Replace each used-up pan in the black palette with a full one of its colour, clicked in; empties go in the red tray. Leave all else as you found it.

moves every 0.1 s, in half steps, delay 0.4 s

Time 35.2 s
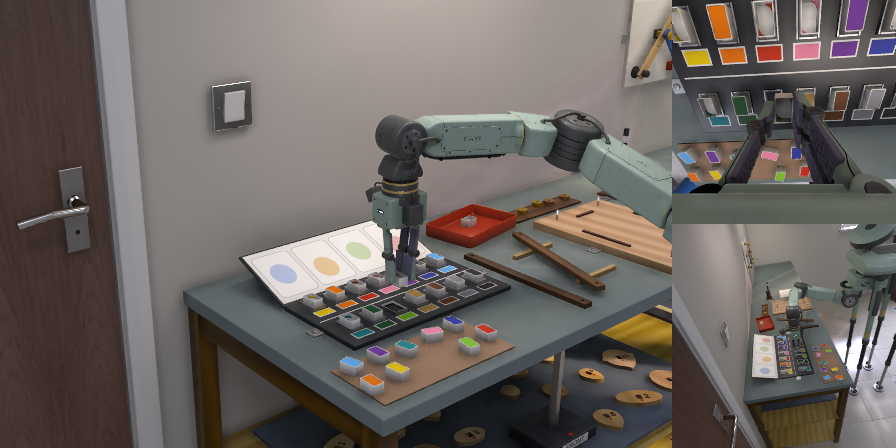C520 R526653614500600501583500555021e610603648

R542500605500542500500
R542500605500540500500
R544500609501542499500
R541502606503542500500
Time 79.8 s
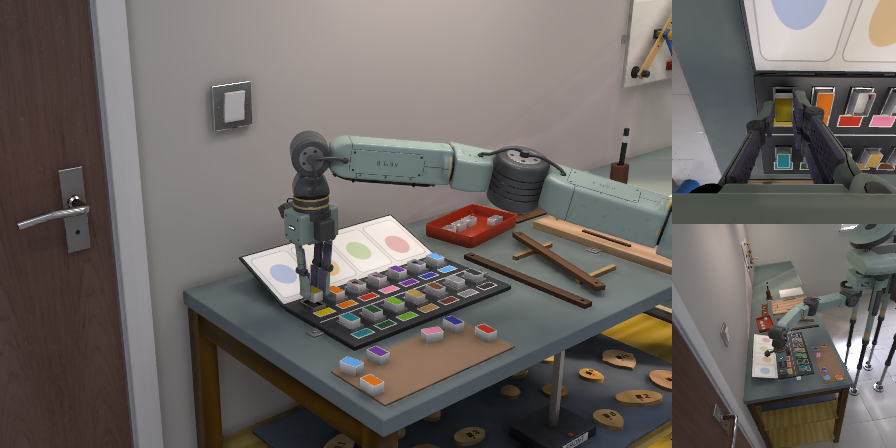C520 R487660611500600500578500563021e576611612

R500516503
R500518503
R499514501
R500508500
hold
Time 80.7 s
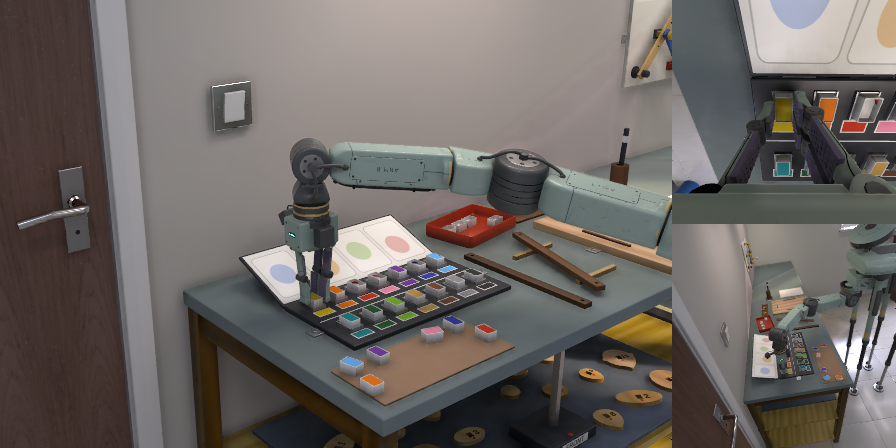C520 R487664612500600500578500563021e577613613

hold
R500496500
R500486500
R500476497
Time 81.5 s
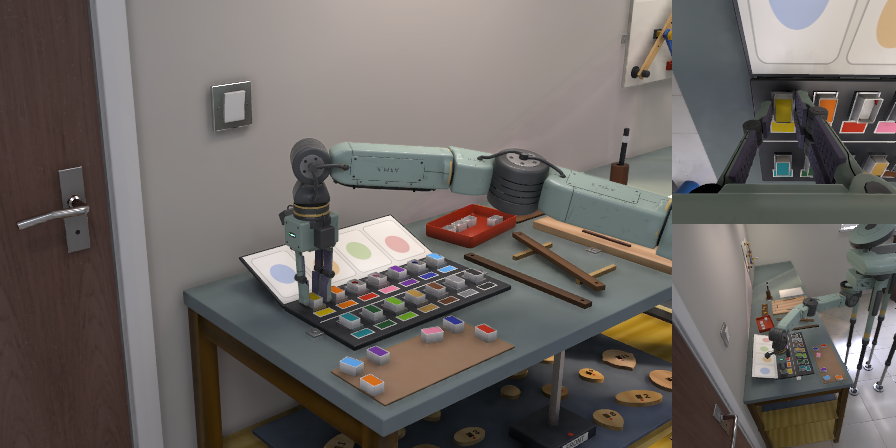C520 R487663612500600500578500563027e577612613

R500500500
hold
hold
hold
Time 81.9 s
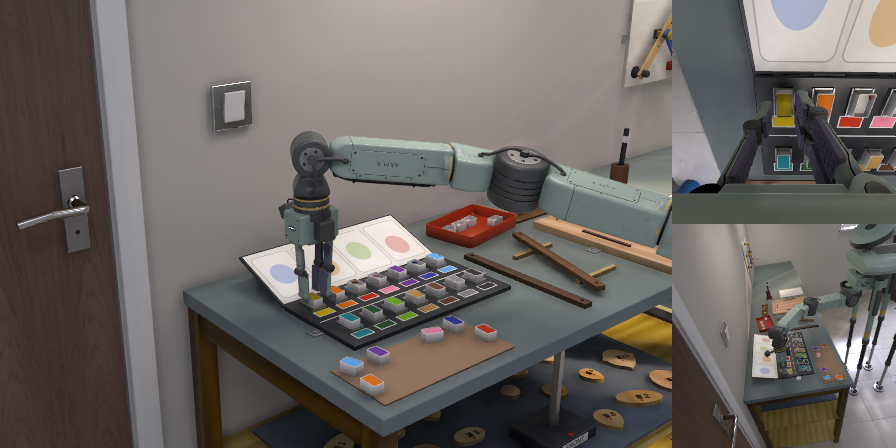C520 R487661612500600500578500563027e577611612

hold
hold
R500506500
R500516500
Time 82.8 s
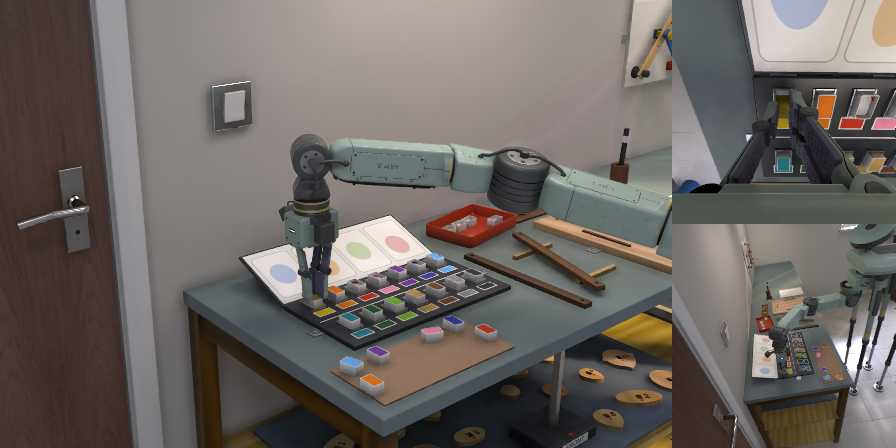C520 R487662611500600500578500563012e577612613

R499532501
R500518503
R502494504
R505472507499500499515
R519464518500500500500
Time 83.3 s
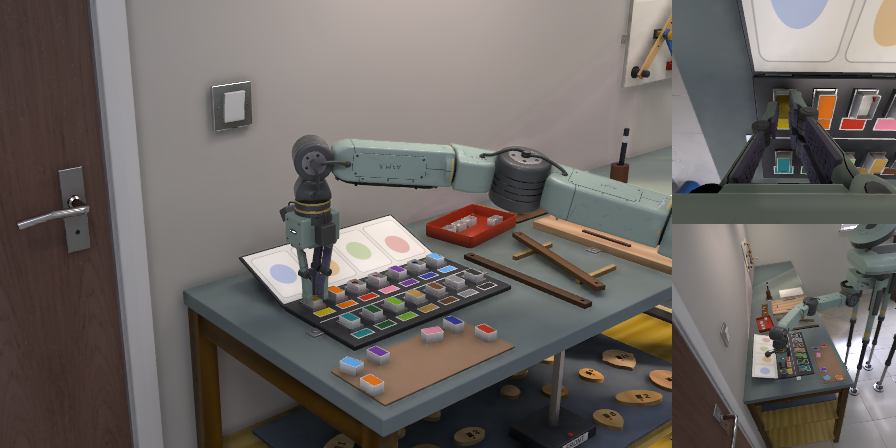C520 R487662611499600500578501563012e577612613

R539476528
R558492546
R570498557
R570500554
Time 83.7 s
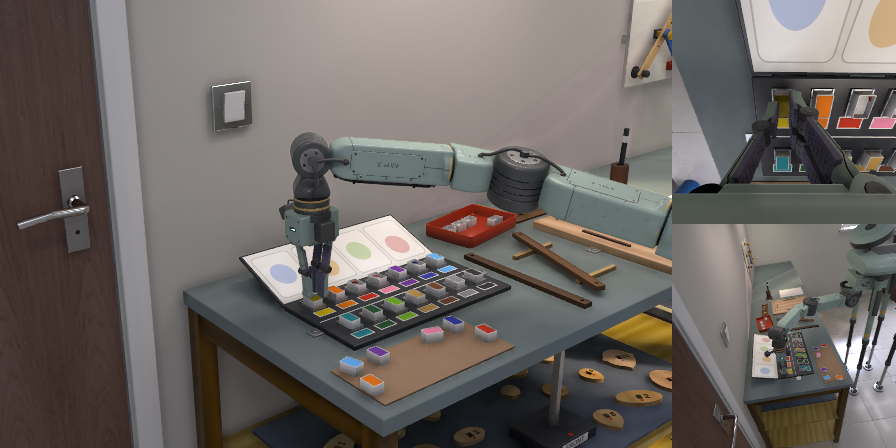C520 R487660612500600500578500563013e577611613

R557504545
R535516527
R519528515
R507530504
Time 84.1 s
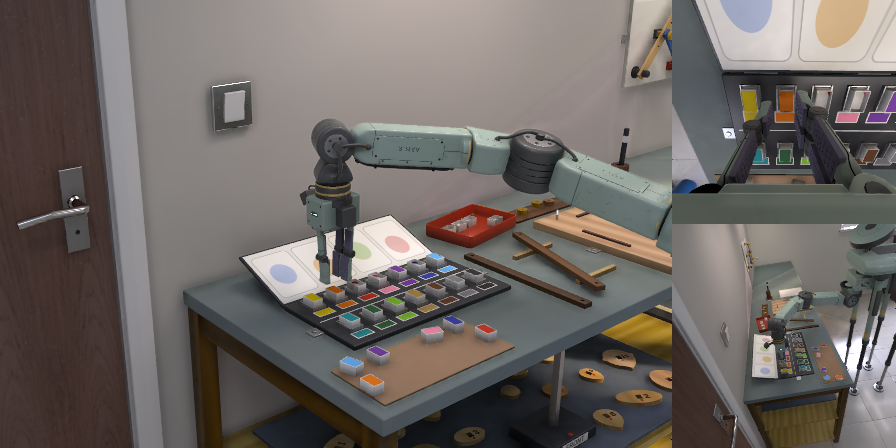C520 R498657621500600501578500563027e588607629

R501524501
R500516500
R500510500500500500484
R500506500
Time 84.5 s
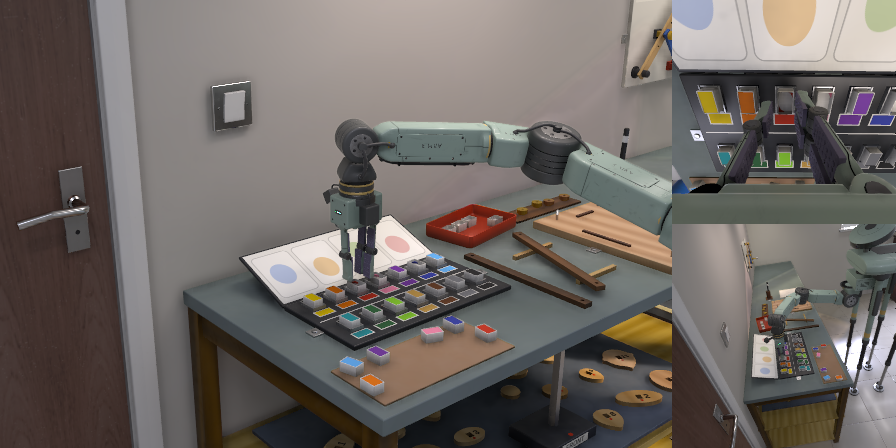C520 R507660627500600500578500563027e597607639

hold
R500502500
hold
hold
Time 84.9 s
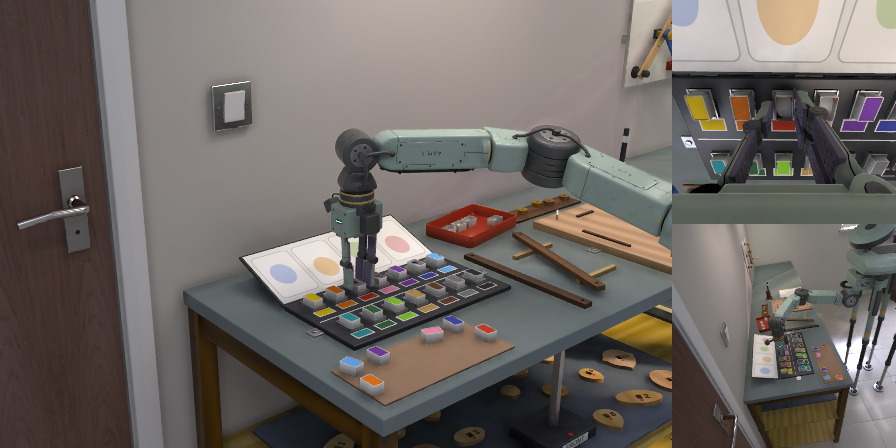C520 R507664627500600500578500563026e597609639

R499490501
R500478500
R500460500
R501446501
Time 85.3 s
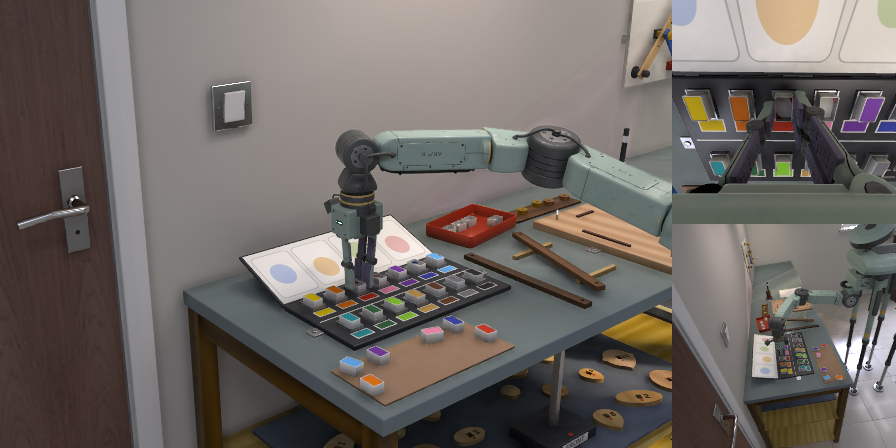C520 R507664628500600500578500563021e597609640

R509460511500504500500
R519472526500512500500
R540482548500522500500
R558492564499528499500e557498545
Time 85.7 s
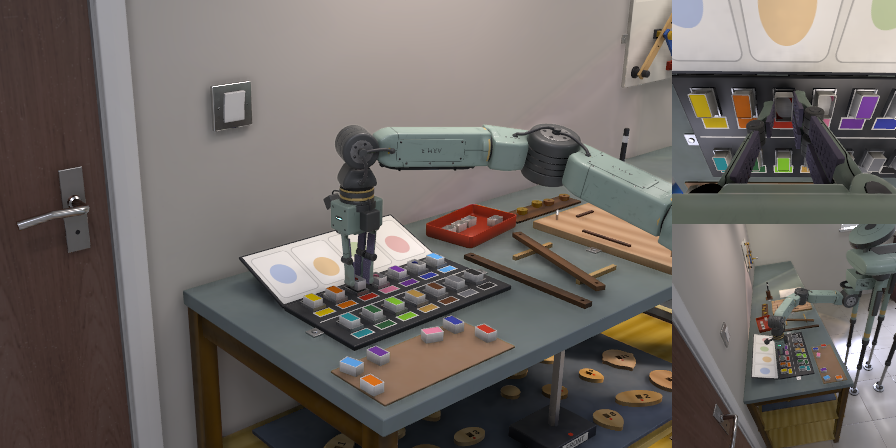C520 R507660628500600500578500563021e597607639

R570500581499536499500
R574502588499540499500
R574500585500540500500
R575498586501542499500
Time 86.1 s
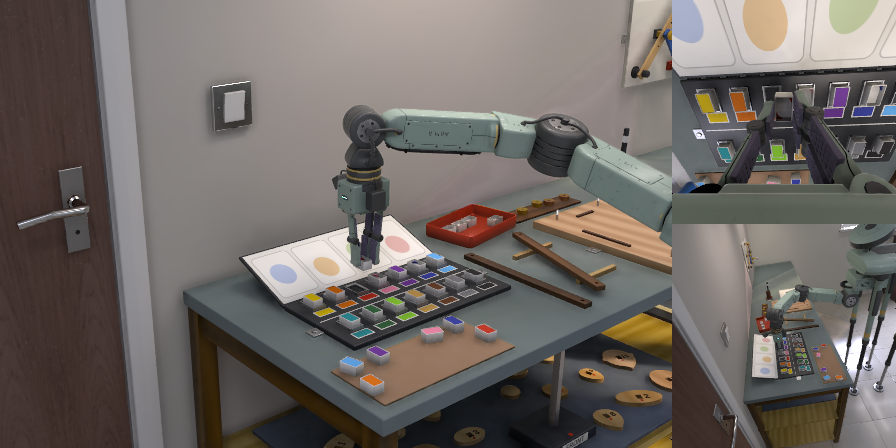C520 R512653633500600501583500556021e601603642

R575500586500542497500
R574500588499542499500
R574502588500542500500
R576500589500542500500
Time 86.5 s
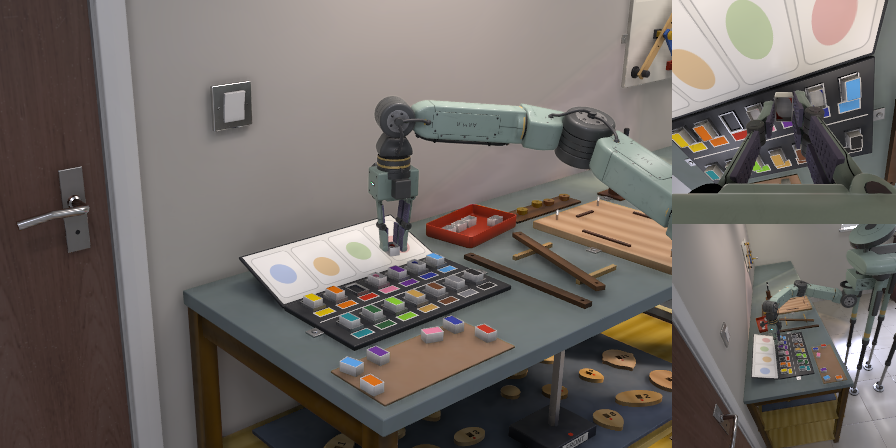C520 R527653651499600500595501531021e617603652

R574500585500540500500
R575500586501542499500
R574500585501542499500
R574500588500542500500
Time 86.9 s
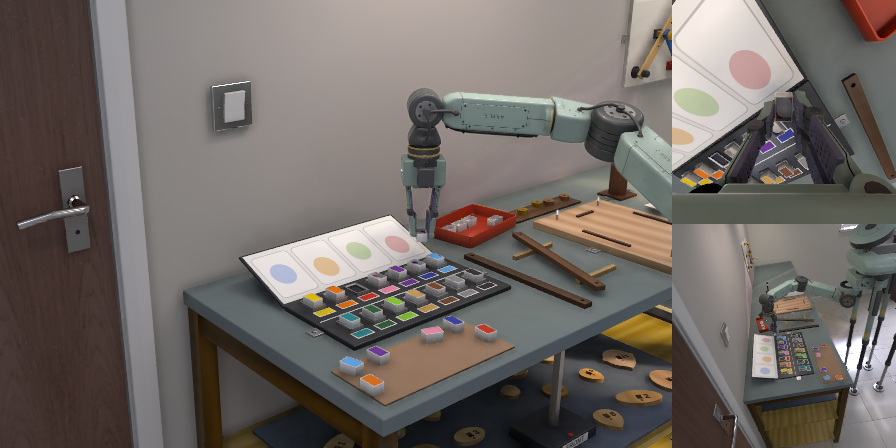C520 R543653669500600500600500500021e632601658

R573500586500540500500
R574502588501540499500
R568506579501536499500
R564512573501534499500
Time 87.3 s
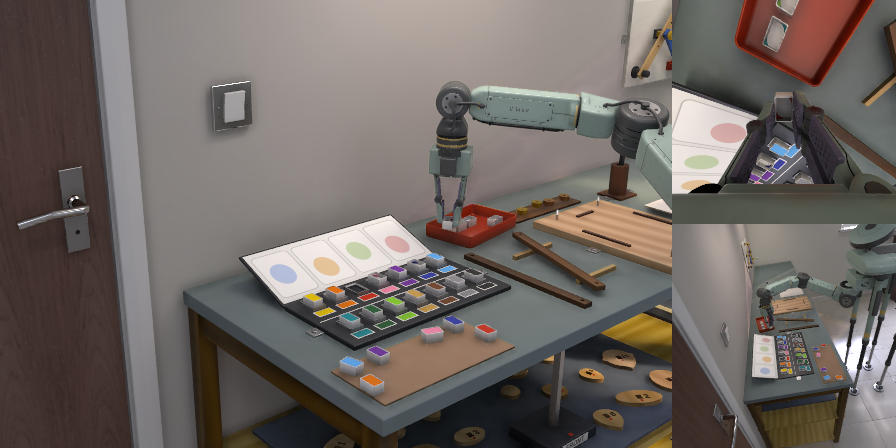C520 R559653688500600500595500469021e645601660

R546518553500524500500
R527522533500514500500
R512514514
hold
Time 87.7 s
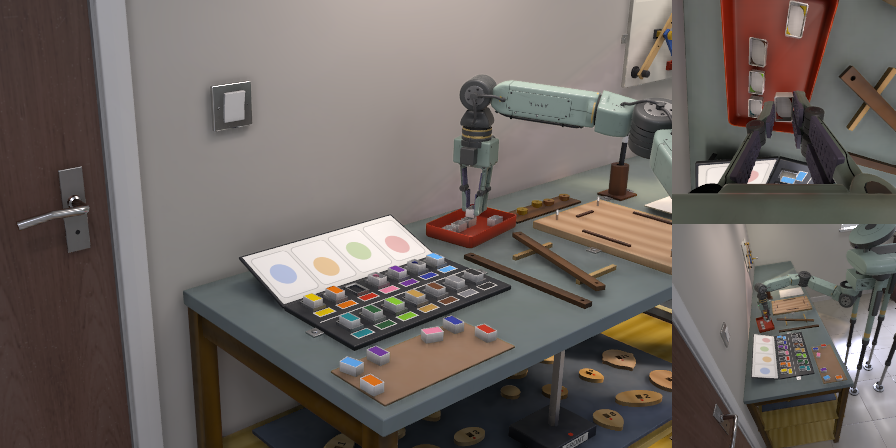C520 R575654706500600500582500443021e653602661

R500498500
hold
R500502500
R499508499
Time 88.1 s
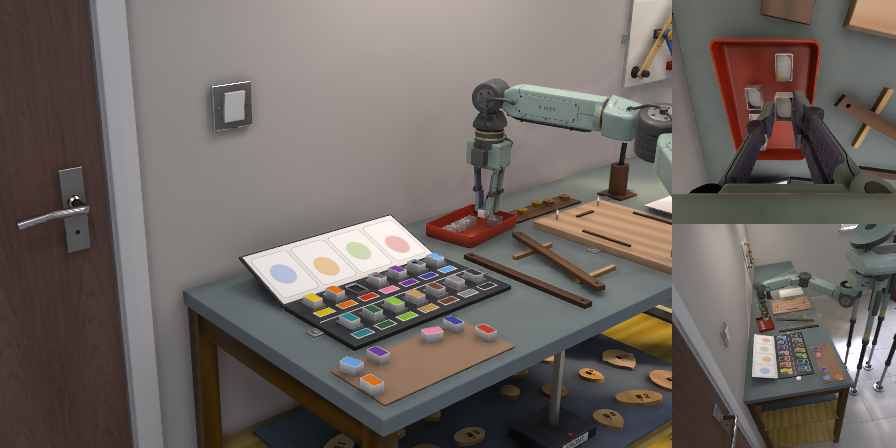C520 R582657714500600499574500433021e655604662

R499516499
R499526499
R500534500
R500530500
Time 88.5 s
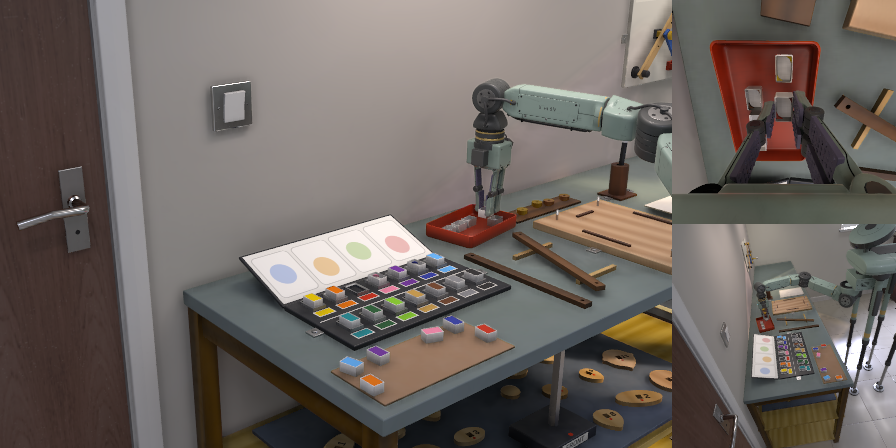C520 R582657714500600500575500433021e655604662

R501522501
R501512501
R500506500500500500510
R500502500500500500506
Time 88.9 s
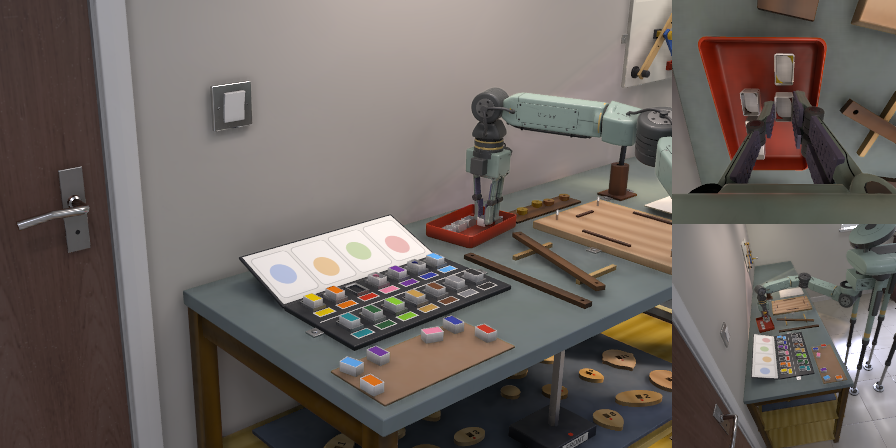C520 R582663714500600500575500433021e656606663

hold
hold
hold
hold
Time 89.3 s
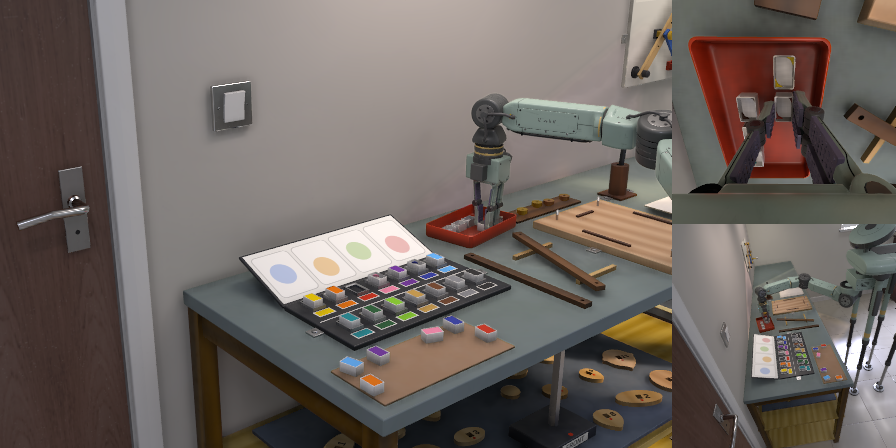C520 R582666714500600500575500433022e656607663

R499488499
R499472499
R498456493500498500500
R498452485500496500500
R496466461500490500500
R492486435500484500500e528490496
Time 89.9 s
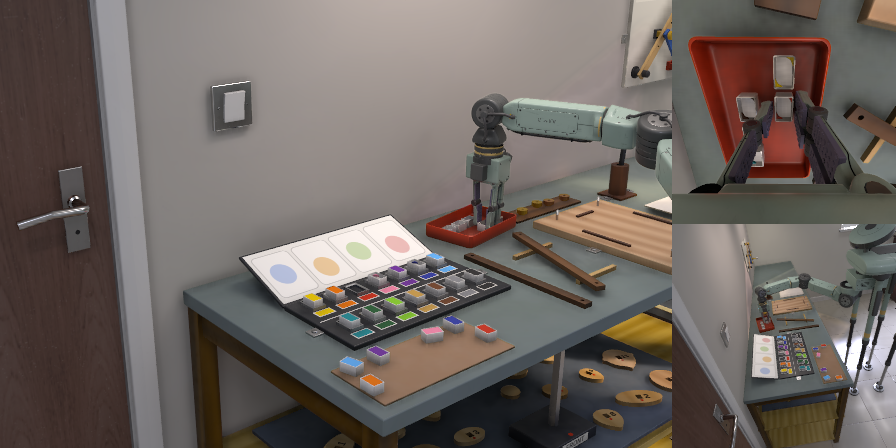C520 R582665714500600500575500433027e656607663

R487498411500478500500
R482500396500472500500
R482498387499468499500
R483500386499466499500
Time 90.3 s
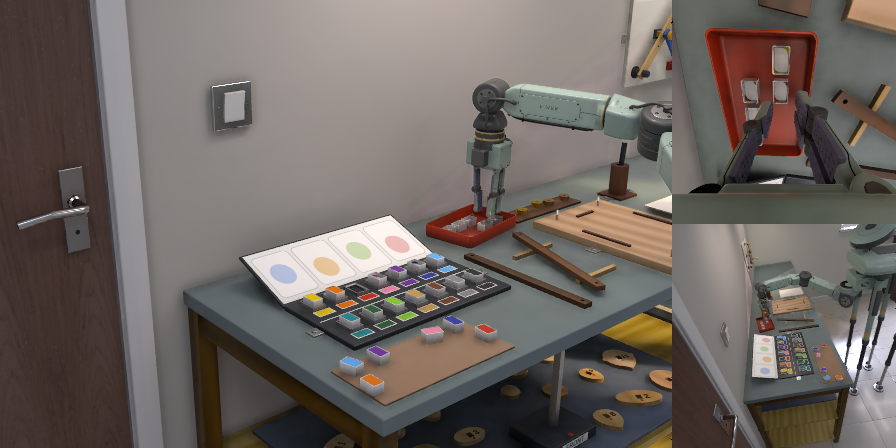C520 R581656710500600500577500436027e657602662

R482500387497466500500
R483500389497466500500
R482500387497466500500
R482502387500466500500
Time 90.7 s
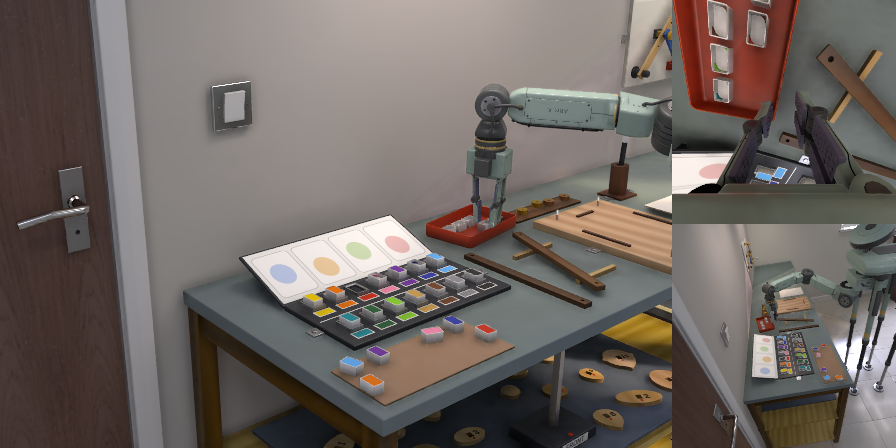C520 R578656689500600501588500452027e663600660

R482500387500464500500
R483500389497466500500
R482500387497466500500e461522510
R483500389499466499500e451536515
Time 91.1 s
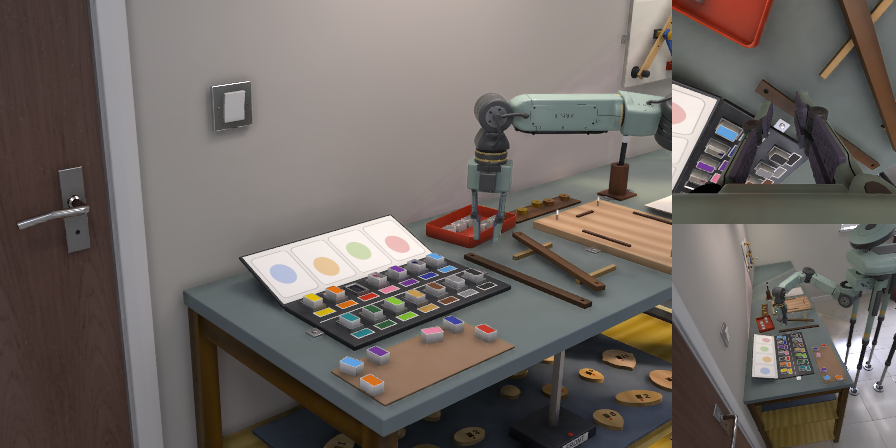C520 R574656665500600500597500476027e664598660

R481500385499464499500e441526508
R483500389499466499500e440502497
R482500387497466500500
R482500387499466501500
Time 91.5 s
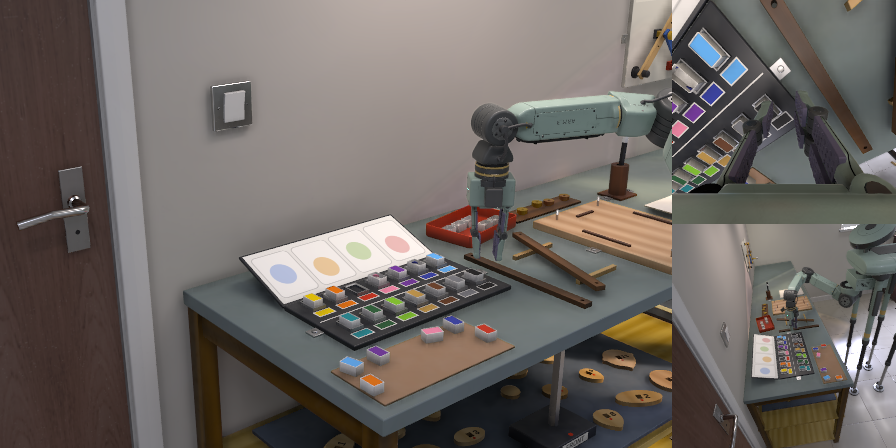C520 R570656641500600501600500501027e659597660

R483500389500466500500
R482502390499468499500
R483506397497472500500
R487510409499478501500
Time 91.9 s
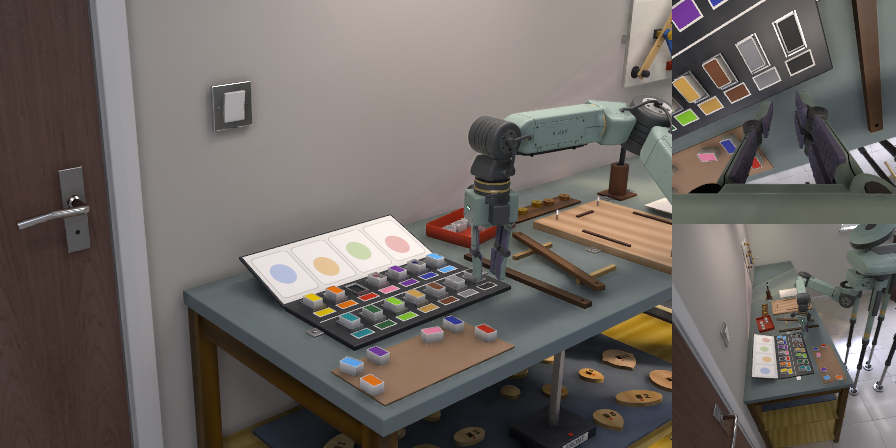C520 R566656616500600500596500527027e645599660

R490514431499484501500
R493516458497490500500e463512487
R497512483
R498506496500498500500
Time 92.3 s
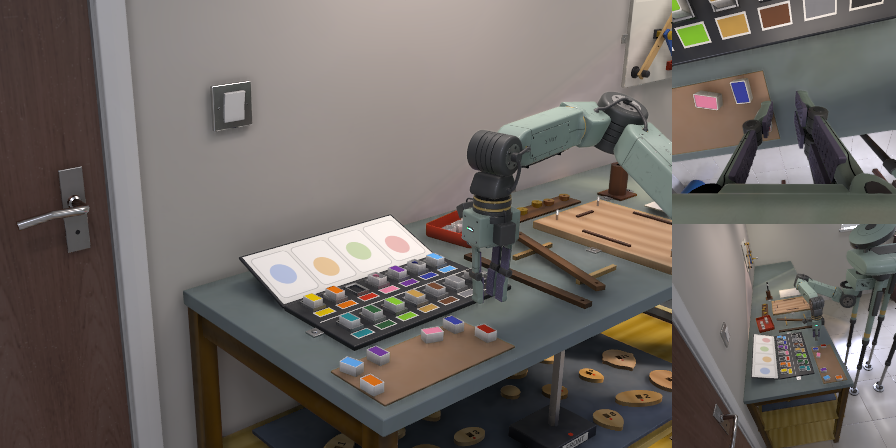C520 R563656593500600501587499549027e628597655

hold
hold
R500510500500504500500
R499520499500506500500
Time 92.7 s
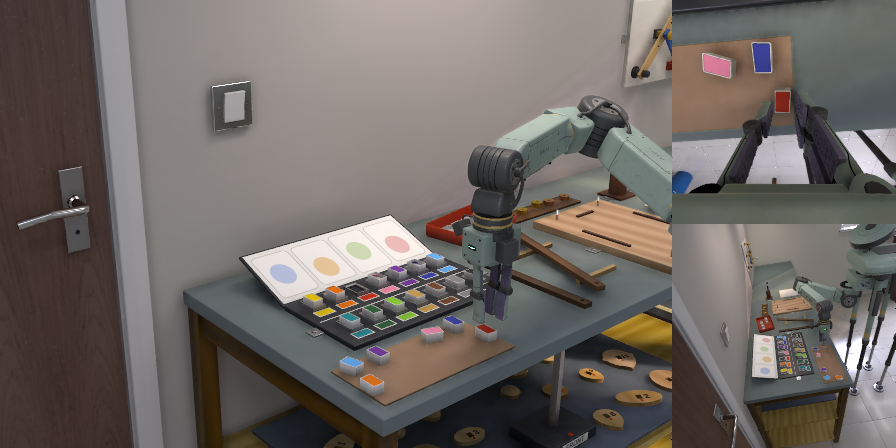C520 R561659583500600500583500556027e620598651

R497526497
R499524499
R500516500
R500510500500500500484
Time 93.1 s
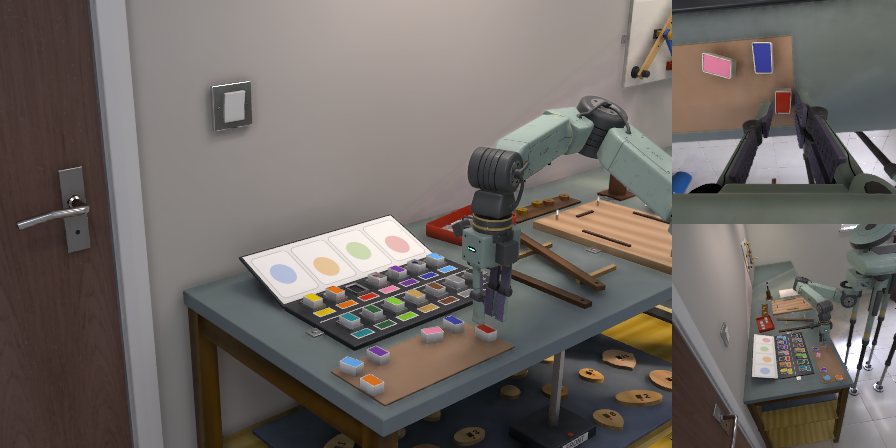C520 R561660583500600500583500555027e619598651

hold
R500504500
hold
hold
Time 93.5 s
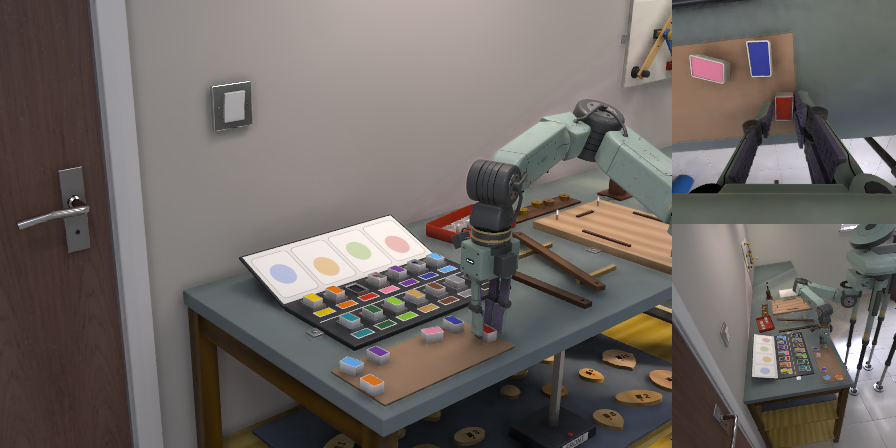C520 R561665582500600500584500554027e619600651

hold
hold
hold
hold
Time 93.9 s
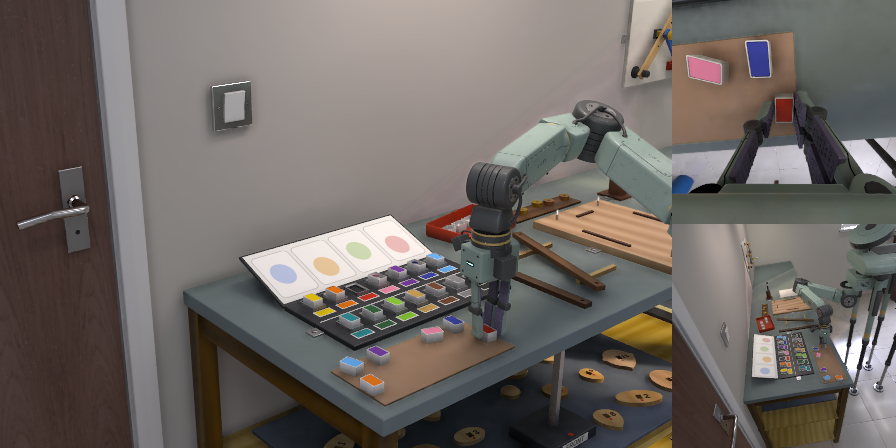C520 R561666582500600500584499554023e618600651

R500486500
R499472501
R496454504
R488448510
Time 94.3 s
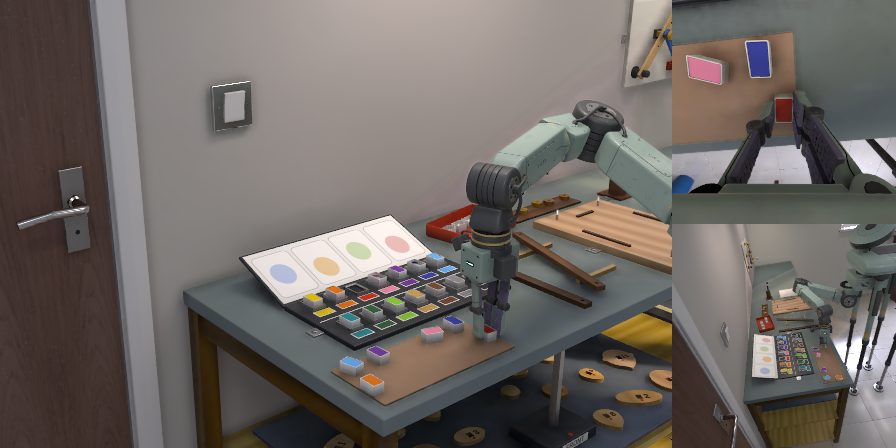C520 R561666582500600500584499554021e618600651

R468460525
R448482544500498500500
R429494559e485522502
R419500567500496500500e479524499
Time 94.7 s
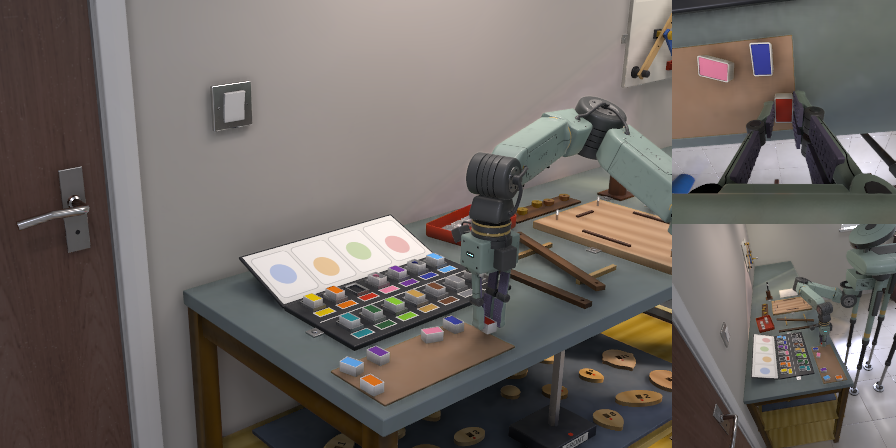C520 R560660583500600500584500554021e619598651

R415502571501494501500
R412500574501494501500
R412500574500494503500
R414502573500492503500
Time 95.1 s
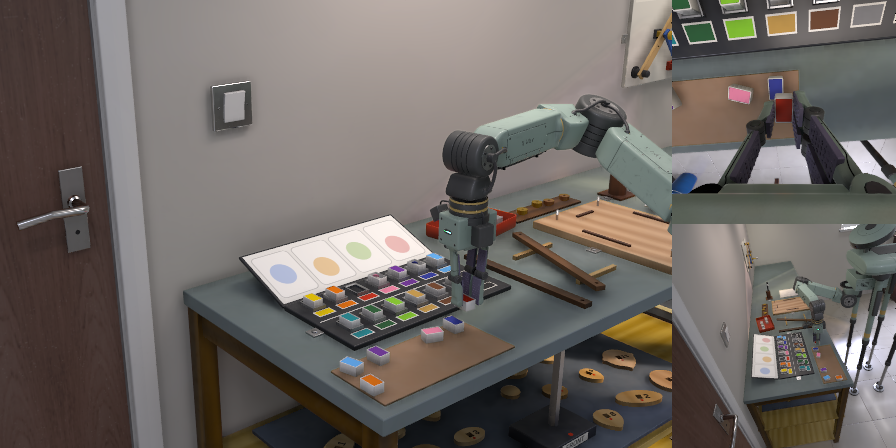C520 R550655591501600500584499555021e618598651

R412502574503494503500
R415502571503496503500
R420500565503496503500
R430502558501496501500
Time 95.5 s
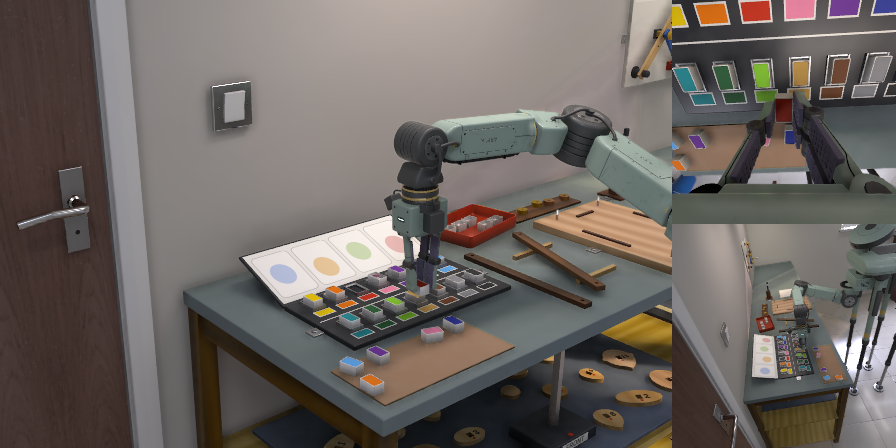C520 R532655607501600499581500558021e611602648

R453514539
R474524522
R488528510
R494524503
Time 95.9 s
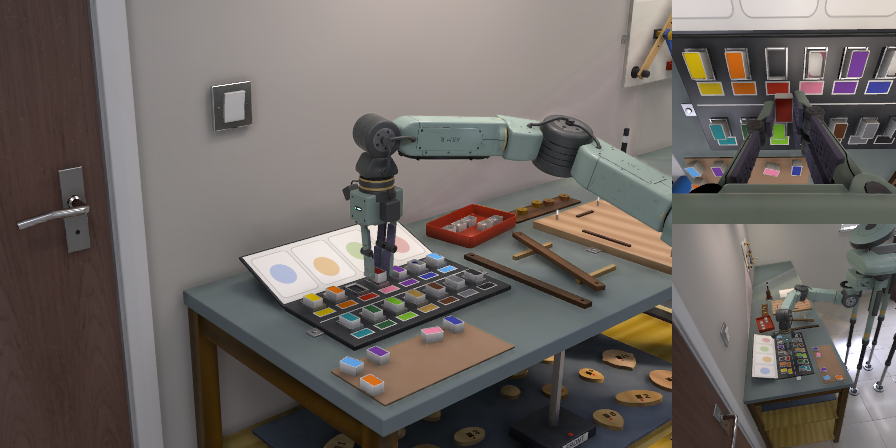C520 R514655622501600499579500562021e601605642

R499514499
hold
hold
R500508500
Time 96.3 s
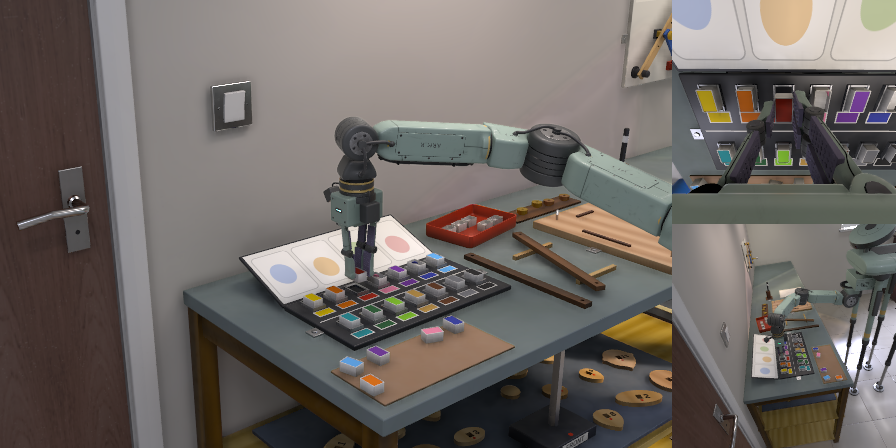C520 R507659628501600500578500562021e596608639

R501516501
R500520503
R499514501
R499508499
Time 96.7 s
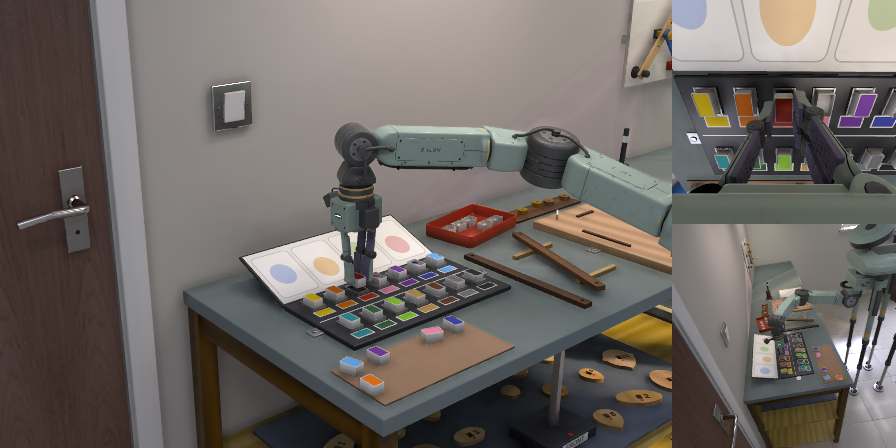C520 R507661628500600500578500562021e596609639

hold
R500504500
hold
R500504500500500500510
